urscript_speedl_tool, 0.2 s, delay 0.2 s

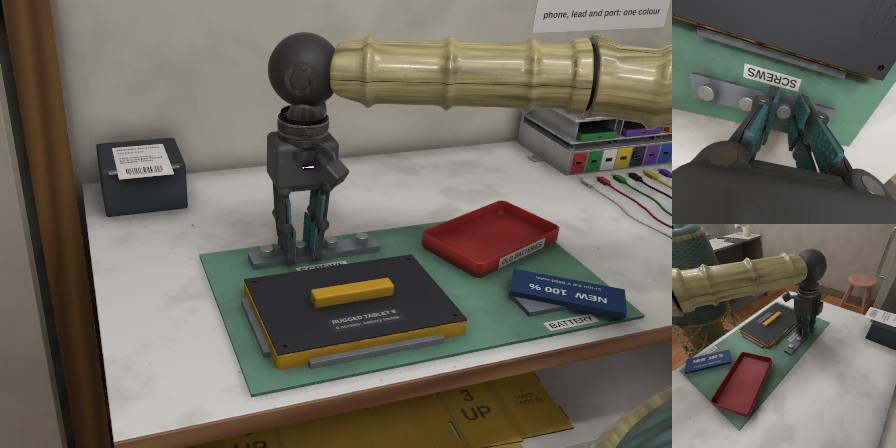R -26 479 844, 0 100 0, -95 0 -31, 22. Camera 513, 2 47 88, 100 -5 0

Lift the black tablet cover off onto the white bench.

speedl(in_tool([0.010, 0.000, -0.085, 0.00, -0.01, 0.13]), a=5)
rq_move(152)
